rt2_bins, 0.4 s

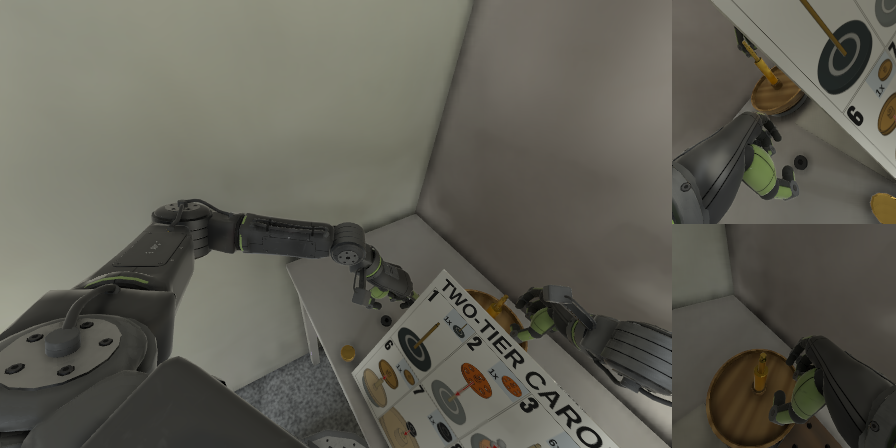R 486 -160 129, 3 39 -92, 99 -13 -2, 26, tips 16 18 107, 17 75 108, 6 43 71, -10 41 60, -22 40 55. L 418 72 71, -8 -3 -100, -49 87 1, 26, tips 16 -19 106, 16 -75 108, 7 -44 74, -10 -40 66, -21 -39 59. Base. Camera 95 39 641, 63 34 -70, 48 -88 0

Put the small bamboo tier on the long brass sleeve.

0 120 99 127 124 138 71 187 128 128 128 128 128 128 128 129 129 128 127 131 128 127 130 128 128 128 128 128 128 186 128 128 128 128 128 128 128 128 128 128 128 128 128 128 128 128 128 128
